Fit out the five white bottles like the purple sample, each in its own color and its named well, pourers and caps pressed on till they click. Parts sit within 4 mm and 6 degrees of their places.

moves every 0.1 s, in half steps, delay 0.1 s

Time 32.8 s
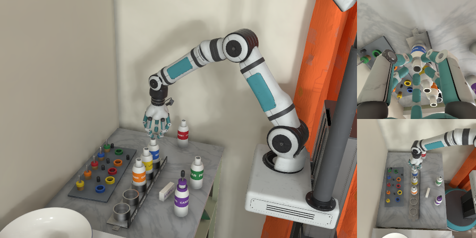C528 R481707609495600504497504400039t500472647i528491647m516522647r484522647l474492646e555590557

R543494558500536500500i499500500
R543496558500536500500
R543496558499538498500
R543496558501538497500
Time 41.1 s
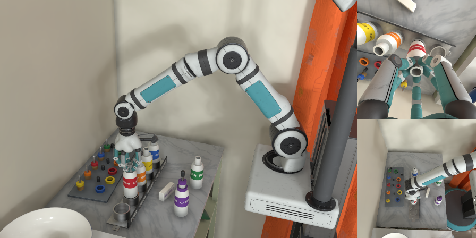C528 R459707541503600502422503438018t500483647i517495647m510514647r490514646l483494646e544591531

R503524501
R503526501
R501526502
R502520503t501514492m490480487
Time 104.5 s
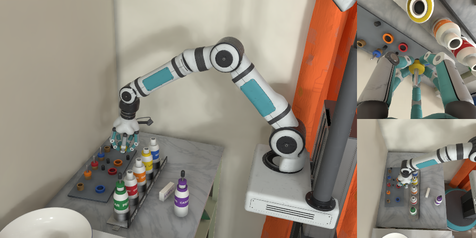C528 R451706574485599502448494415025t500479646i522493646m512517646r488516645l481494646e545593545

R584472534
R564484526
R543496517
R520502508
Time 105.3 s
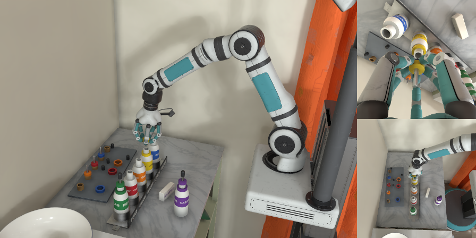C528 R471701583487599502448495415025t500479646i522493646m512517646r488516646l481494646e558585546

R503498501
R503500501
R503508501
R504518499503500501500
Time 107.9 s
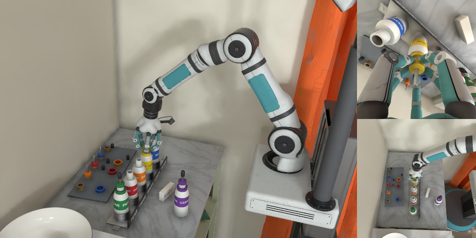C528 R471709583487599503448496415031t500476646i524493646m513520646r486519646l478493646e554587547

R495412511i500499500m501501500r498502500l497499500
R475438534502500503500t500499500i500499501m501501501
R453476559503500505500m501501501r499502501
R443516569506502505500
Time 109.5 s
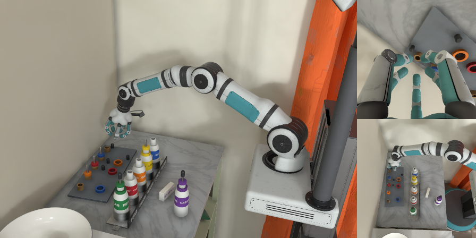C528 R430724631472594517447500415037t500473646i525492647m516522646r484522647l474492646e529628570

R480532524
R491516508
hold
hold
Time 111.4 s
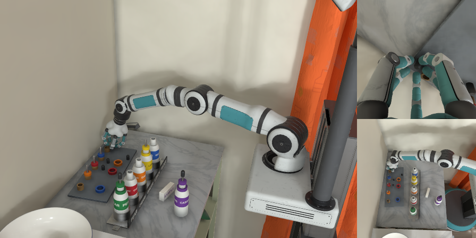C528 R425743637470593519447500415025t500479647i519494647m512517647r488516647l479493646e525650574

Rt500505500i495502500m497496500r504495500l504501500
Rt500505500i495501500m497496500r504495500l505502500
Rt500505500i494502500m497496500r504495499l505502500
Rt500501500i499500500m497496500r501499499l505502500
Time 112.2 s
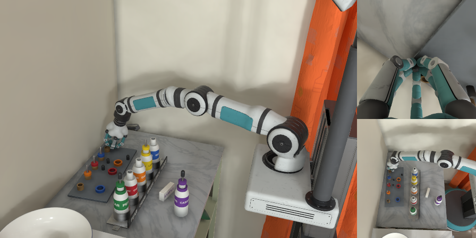C528 R425744637470593519447500415011t500485647i513496648m507510647r492511648l485495647e525651574

hold
R503494501m492490492
R503474498t500511494i485504491r510486490
R507452493m491489491
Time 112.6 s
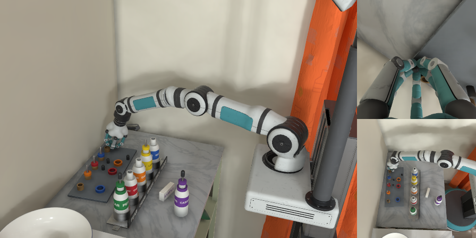C528 R425744637470593519447500415008t500487647i512497647m507509647r493510647l486496646e525651574

R522440475499500498500i484504491l514503492
R538442457498500497500r510485490
R551442443497500495500t500512493i483504490r511485489l515504491
R557442434495500493500
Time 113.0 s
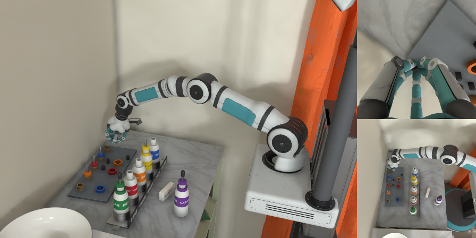C528 R429733632470594519447500415008t500487647i512497647m507509646r493510647l486496646e528634571

R558440433495500493500
R560440432495500493500
R560440432494500492500
R560440432496500491500
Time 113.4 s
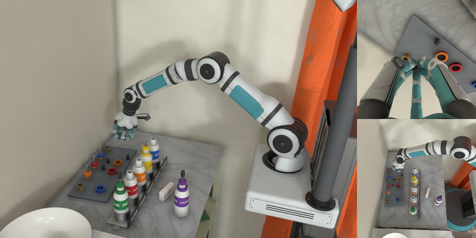C528 R441720618474595516447500415008t500487647i512497647m507509646r493510647l487496646e536611563

R560440432497500492500
R559440430495500493500
R558440433494500492500
R558440433494500492500
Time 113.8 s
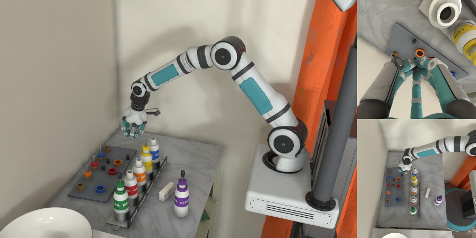C528 R454707602478597514447500415008t500487647i512497647m507509646r493510647l487496646e546595554

R558442433494500492500
R557444434495500493500
R547458445497498495500m490489491l514503492
R534478462
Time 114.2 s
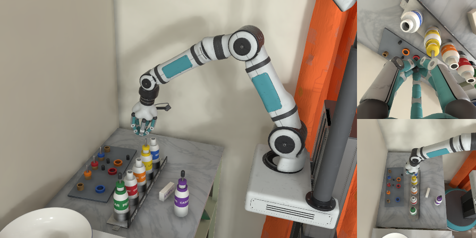C528 R467695587483598511447500415008t500487647i512497647m507509646r493510647l487496646e559584544

R518492480
R508496494
hold
hold
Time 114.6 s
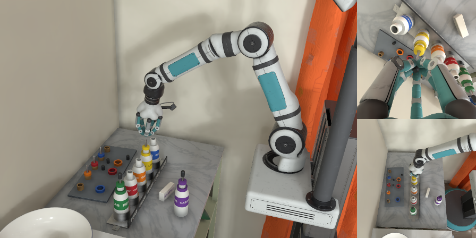C528 R471692582484598510448500415008t500487647i512497647m507509646r493510647l487496646e564581541

hold
hold
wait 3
R501508504498500501500
R499516506
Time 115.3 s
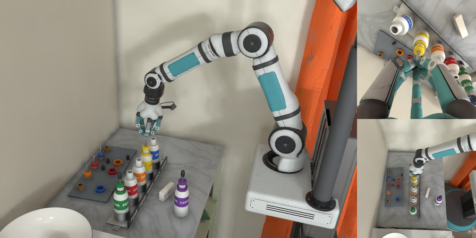C528 R471692582484598510448500415008t500487647i512497647m507509646r493510647l487496646e564581541

R501518504
R501516502
R503514501
R503512501
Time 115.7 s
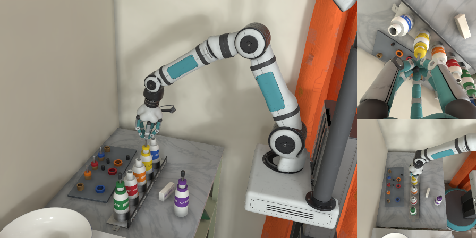C528 R471697583484598509448499415008t500487647i512497647m507509646r493510647l487496646e562582543

R503514501
R503516501
R503518501
R503516501i483503490r510485490l514502492
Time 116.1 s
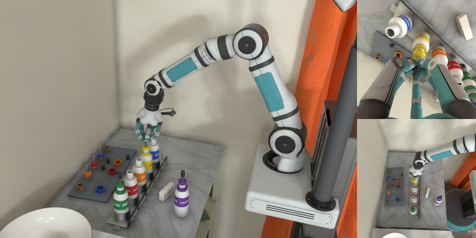C528 R471700583484598509448499415008t500487647i512497647m507509646r493510647l487496646e560583543

R503514501
R503516501
R503516501
hold
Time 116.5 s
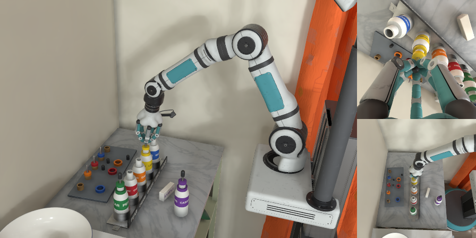C528 R471701582483598510448499415008t500487647i511497647m506509646r493510647l486496646e559583544

Ri484505490m492488491r511485489l515505491
hold
R503514501t500509495i487504493m494491494r509489492l511503494
R503510501t500503499i496501498m498497498r503496498l504501498
R503506501t500499500i500499500m500501500r499500500l500499500
R503504501i501499500l500499500
R503502501t500499500r500500499l500499500
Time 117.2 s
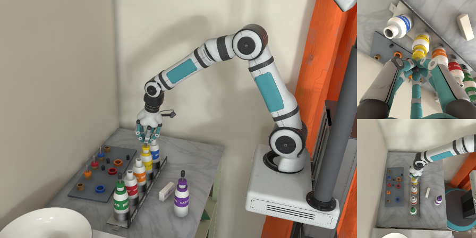C528 R471701582484598509448499415010t500486647i512497647m507510646r492511648l485496646e559583543

R503500501t500499500i501499500m501501500r500501500l499499500
R503492501t500497500i503499500m502502500r499503500l497499500
R504472502t500493499i508497499m505506500r495507499l493497499
R498452504t500490499i511496499m506509500r494509499l491497500
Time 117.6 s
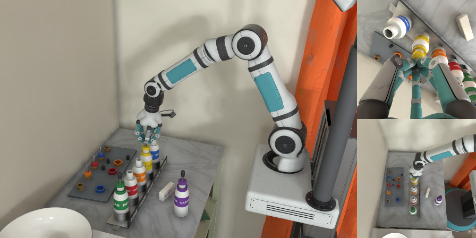C528 R471701582484598509448499415013t500484647i514496647m508511646r491512648l484495647e560583543

R479444515498498497500t500489500i511496500m507510501r493510500l489496501
R454452529495496493500t500490501i511496501m507510501r494509500l489496501
R435490543496492491500t500490500i510496500m507510500r494509500l489496500
R425530547495490489500t500489500i511496500m507510500r493509500l489496500
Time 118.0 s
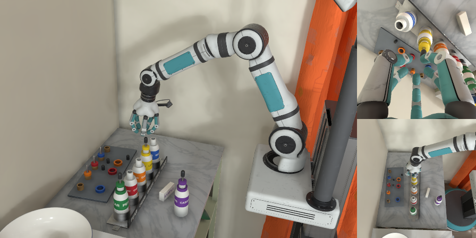C528 R466691585486599507449499414038t500472647i526492647m515521646r484522647l473491647e558584544

R425550547495490489500i509497500m506508500r495508500
R427556546495492489500
R434560541496492491500l499500500
R438568538495492493500i501500500r499501500
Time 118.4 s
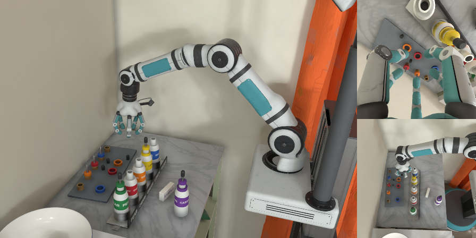C528 R449700595495600503455500411060t500461647i536488647m522531646r478531647l463488647e539601554

R451580531497494495500
R464590525499496498500
R479592515
R492588506501500502500
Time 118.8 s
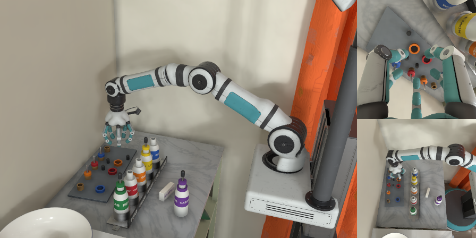C528 R438718602501600500459500409062t500461647i537488647m523532647r477532647l463488647e526625561

R498570501
R500548500
R502522499
hold
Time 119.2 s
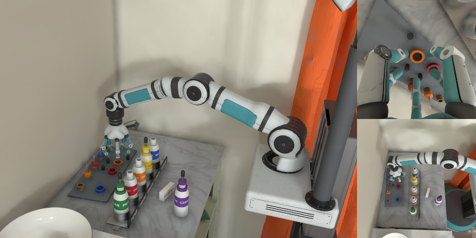C528 R436734603500600500459500409062t500461647i537488647m523532647r477532647l463488647e523634563

hold
hold
hold
R502516499t500504500i496501500m498497500r502497500l504501500
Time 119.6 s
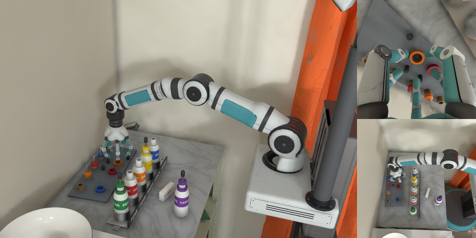C528 R436734603500600500459500409062t500461647i537488647m523532647r477532647l463488647e523634563

R502534499t500505500i495502500m497496500r503496500l505502500
R502542499t500505500r503496500l505502500
R502538499t500505500i495502500m497496500r503496500l505502500
R504530499t500505500i495502500m497496500r503496500l505502500
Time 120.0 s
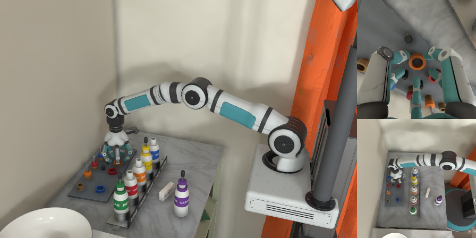C528 R436742603500600500459500409052t500466647i533490647m520528647r480528647l467490647e522638563

R504518499t500505500i495501500m497496500r503496500l506502500
R503506501t500505500i495501500m497496500r503495500l506502500
Rt500505500i495501500m497496500r503495500l506502500
Rt500505500i495502500m497496500r503495500l506502500
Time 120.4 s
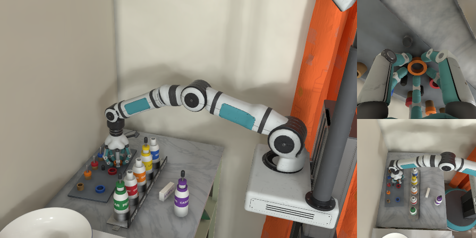C528 R436745603500600500459500409041t500473647i527491647m517524647r483523647l473492647e521641563

Rt500505500i495502500m497496500r503495500l506502500
Rt500501499i498501499m499498499r502498499l503501499
Rt500505497i492503496m495493496r505494496l508502496
Rt500509495i487504493m492489493r508489493l514504492
Rt500511495i484505492m490487493r510487492l516505492
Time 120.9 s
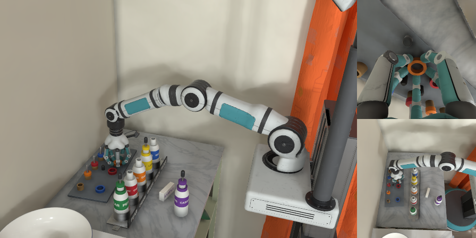C528 R436745603500600500459500409036t500475647i525492647m516522647r485521647l476492647e521641563

Rm491487493
hold
R502496499r509488493
R502478499
R503452501
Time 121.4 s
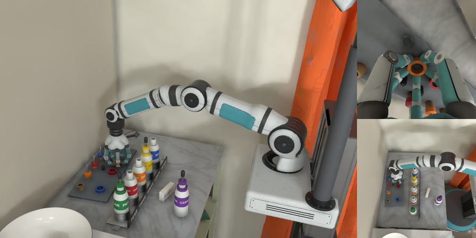C528 R436745603500600500459500409034t500476646i524492646m515521646r486520646l477493647e521641563

R503426501
R504410499
R503402498
R507402493
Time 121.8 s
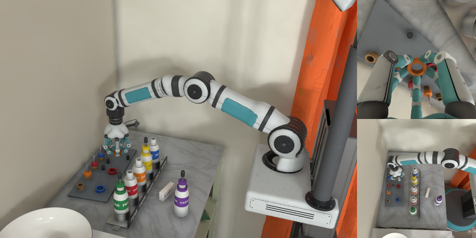C528 R437728603500600500459500409034t500476646i524492646m515521646r486520646l477493647e523632562

R517408479
R529418461
R541436443
R550454432
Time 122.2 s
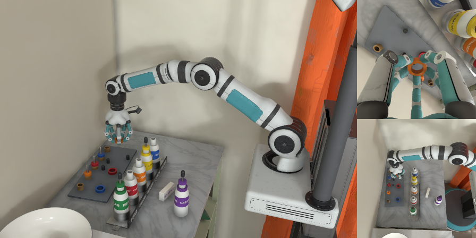C528 R441710596499600500459500409034t500476646i524492646m515521646r486520646l477493647e529617558

R555472425
R558482421i485506492r508487493l515504492
R558486421
R558486421
